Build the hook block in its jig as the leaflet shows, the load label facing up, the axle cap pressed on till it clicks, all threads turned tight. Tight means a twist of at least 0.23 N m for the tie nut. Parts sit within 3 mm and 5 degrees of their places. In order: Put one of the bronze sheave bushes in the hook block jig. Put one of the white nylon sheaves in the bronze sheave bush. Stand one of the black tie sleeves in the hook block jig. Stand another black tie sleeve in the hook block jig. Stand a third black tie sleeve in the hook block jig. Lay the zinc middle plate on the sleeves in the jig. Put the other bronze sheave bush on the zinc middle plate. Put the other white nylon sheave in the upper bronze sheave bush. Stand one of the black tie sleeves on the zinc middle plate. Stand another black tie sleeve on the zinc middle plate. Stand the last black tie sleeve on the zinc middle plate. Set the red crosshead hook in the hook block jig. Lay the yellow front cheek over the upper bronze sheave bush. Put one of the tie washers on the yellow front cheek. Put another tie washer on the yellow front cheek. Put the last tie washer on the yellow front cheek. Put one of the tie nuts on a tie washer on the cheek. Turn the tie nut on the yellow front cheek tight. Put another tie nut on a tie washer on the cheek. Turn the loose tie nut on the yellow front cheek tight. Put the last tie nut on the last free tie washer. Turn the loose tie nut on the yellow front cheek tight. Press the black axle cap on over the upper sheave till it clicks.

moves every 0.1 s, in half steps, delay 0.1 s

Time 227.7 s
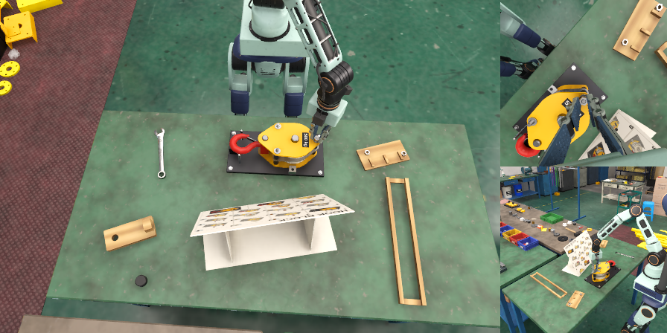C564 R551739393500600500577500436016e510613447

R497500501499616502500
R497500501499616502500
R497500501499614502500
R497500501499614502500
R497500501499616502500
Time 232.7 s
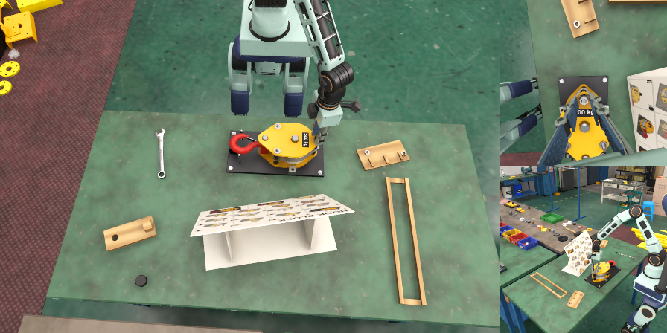C564 R551740393499600499528500404027e516611449

R500500500502386501500
R500500500500384500500
R501500503500410500486
R500500500500458500500
hold
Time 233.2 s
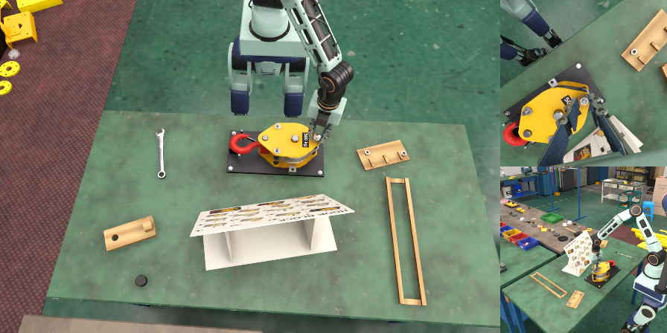C564 R551740393499600500594500466019e508614446

hold
hold
hold
R498500499500526500500
R498502499500572500500
R498502499500604500500
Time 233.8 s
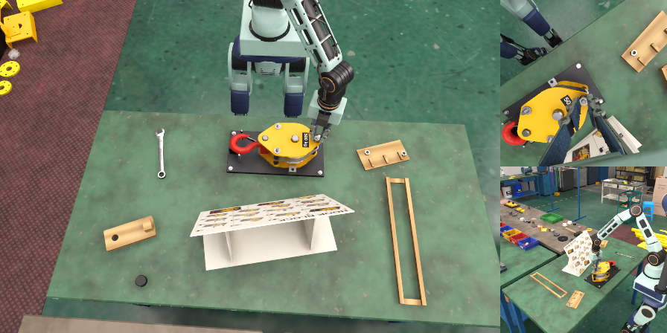C564 R551740393499600500592500460016e508613446

R497502501500616500500
R497502501500616500500
R497502501499618502500
R497502501499616502500
R497502501499616502500
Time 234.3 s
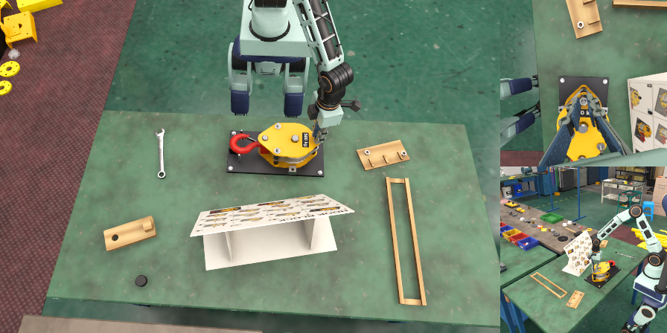C564 R551740393500600500501500400016e518610450

R497502501499616502500
R497502501500616500500
R497502501500614500500
R497502501499616502500
R496502503499618502500
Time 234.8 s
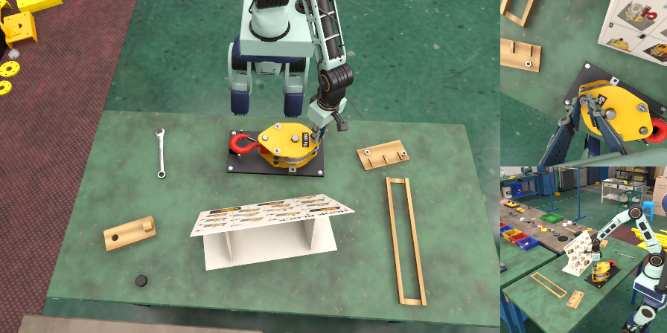C564 R551740393500600500418500443016e525610452

R496502503499618502500
R496502503499616502500
R496502503500616500500
R496502503500616500500
R496502503501614503500
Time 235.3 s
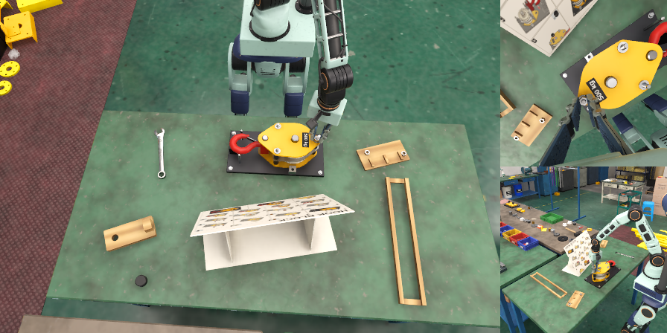C564 R551740393500600500418500557016e534609456

R496502503501616503500
R496502503499614502500
R496502503499616502500
R495502502500614500500
R495502502500614500500
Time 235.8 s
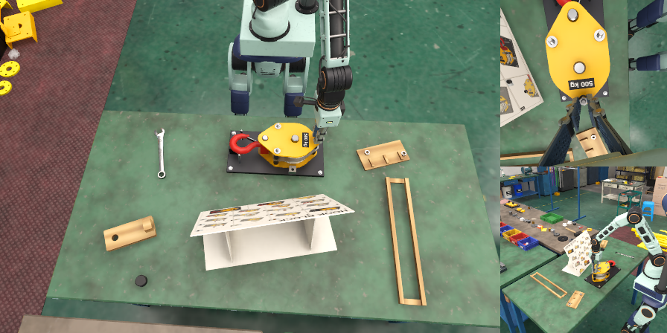C564 R551740393500600500513500599016e542610458

R495502502501616503500
R496502500501588503510
R496502500501542503500
R497502501
hold
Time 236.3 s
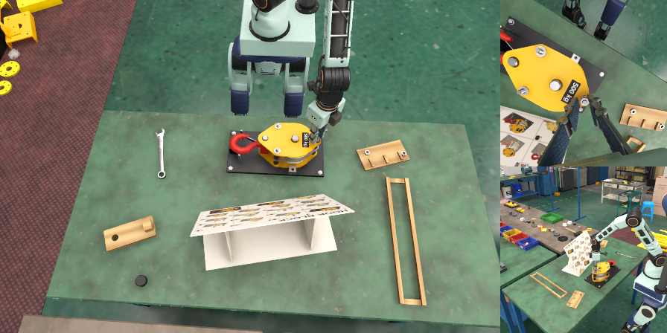C564 R550740393500600500576500565027e547612459

R502500501500472500500
R500500500500426500500
R498500499500396500500
R500500500500386500500
R502500501500384500500
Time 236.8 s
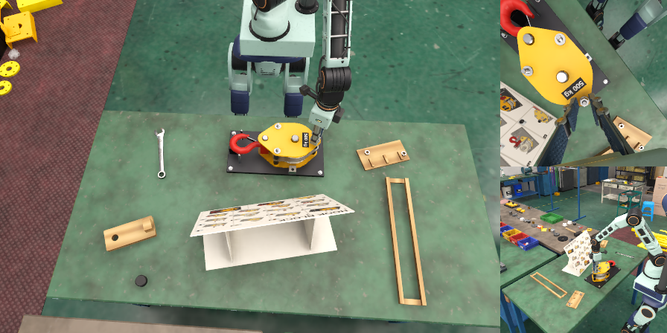C564 R550740393499600500539500592027e544611458

R500500500501384498500
R500498500503386499500
R501500498502386501500
R503500499500386500500
R500500500501386498500
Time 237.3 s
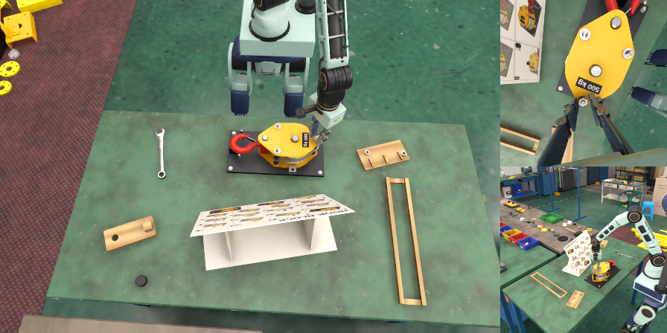C564 R551740393499600500436499577027e536610456

R499500502503384499500
R500500500502386501500
R501500498500386500500
R500500500501384498500
R499500502501384498500
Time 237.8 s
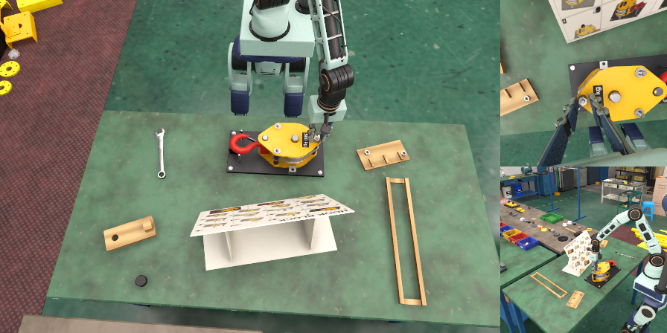C564 R551740393499600500405499469027e526610453

R500500500500384500500
R500500500500384500500
R502500501502384501500
R500500500502386501500
R501500498500386500500
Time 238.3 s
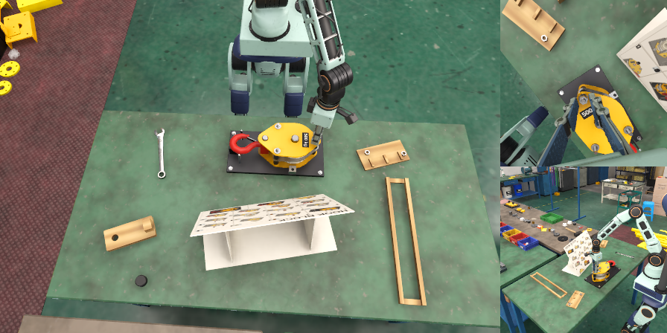C564 R551740394499600500474500403027e520610450

R501500498500386500500
R500500500502384501500
R500500500503384499500
R500500500501384498500
R500500500500412500500
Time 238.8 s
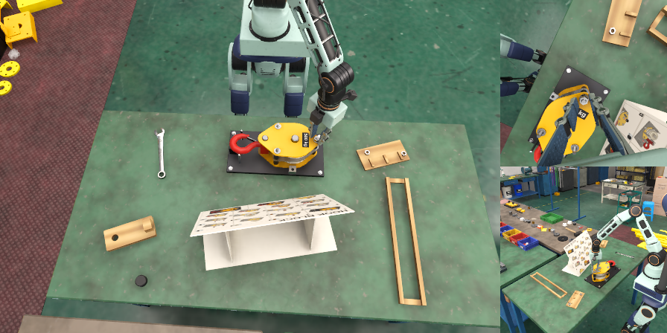C564 R551740393499600500574501433027e511613447

R500500500500456500500
hold
hold
hold
R502500501500500500486
hold
